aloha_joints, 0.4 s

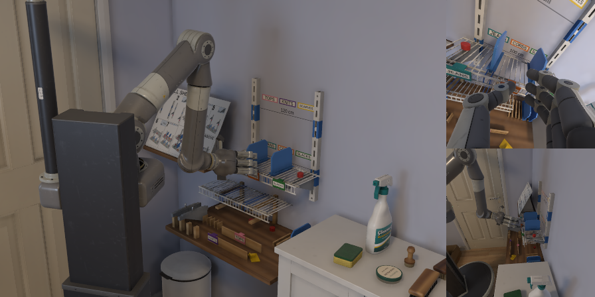R joints 27 51 5 136 43 -95 94, 566 -275 350, 76 -57 -31, -47 -81 36, 19, tips 0 -22 176, 30 20 178, 0 20 178, -30 20 178. Torso joints 930. Base. Camera -1366 -697 1131, 91 25 -34, 26 -97 0
[0.467, 0.886, 0.088, 2.375, 0.753, -1.659, 1.647, 0.12, 0.000, -0.022, 0.176, 0.030, 0.020, 0.178, 0.000, 0.020, 0.178, -0.030, 0.020, 0.178, 0.930, 0.000, 0.000, 0.000]

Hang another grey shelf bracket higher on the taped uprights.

[0.335, 0.853, 0.055, 2.378, 0.754, -1.488, 1.331, 0.12, 0.000, -0.023, 0.176, 0.030, 0.020, 0.178, 0.000, 0.020, 0.178, -0.030, 0.020, 0.178, 0.930, 0.000, 0.000, 0.000]
